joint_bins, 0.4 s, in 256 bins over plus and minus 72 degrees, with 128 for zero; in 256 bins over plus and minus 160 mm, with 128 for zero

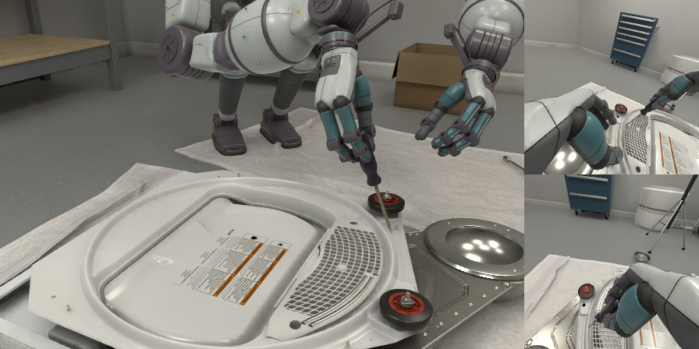R joints 70 11 -27 97 -6 -89 89, 885 -98 311, 23 33 -91, 57 -81 -15, 15, tips 22 39 153, 33 76 154, 9 74 154. L joints 89 48 -71 93 70 -18 45, 825 96 284, -7 -71 -70, -100 9 0, 46, tips 21 -25 153, 34 -91 155, 9 -92 154. Torso joints 15. Camera 1542 -504 600, -86 30 -41, 33 94 0

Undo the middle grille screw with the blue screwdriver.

149 116 123 98 119 100 146 2 128 128 128 128 128 128 128 128 128 128 128 128 128 128 128 128 101 128 128 128 128 128 128 128 128 128 129
